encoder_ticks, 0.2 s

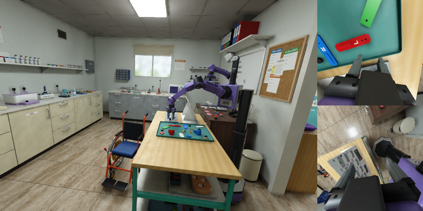R joints 155 52 64 112 90 128 -100, 361 -200 461, 0 0 -100, -94 -35 0, 94. L joints 125 51 15 83 -39 -59 117, 513 468 75, 0 0 -100, 99 12 0, 46. Torso joints 824. Base. Camera -259 1650 523, 61 -76 -22, -77 -64 5
3816,2636,2781,3323,3067,3509,912,94,3466,2626,2214,2990,1604,1378,3378,46,824,0,0,2048

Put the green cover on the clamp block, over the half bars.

3816,2636,2781,3323,3067,3508,913,94,3457,2738,2224,2933,1567,1340,3170,46,824,0,0,2048
